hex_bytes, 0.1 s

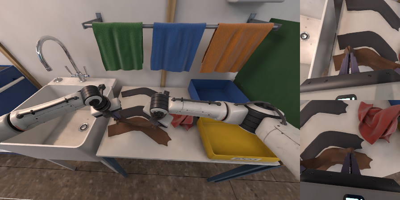R 36 496 313, 1 95 32, 83 17 -54, 4. L -193 495 353, 9 95 31, 95 -18 27, 6. Base. Head 0 45. Camera 1359, 0 71 71, 100 0 0

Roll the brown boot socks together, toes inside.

7B482D830800800800F697AC7D9837800800800F48800800800800800
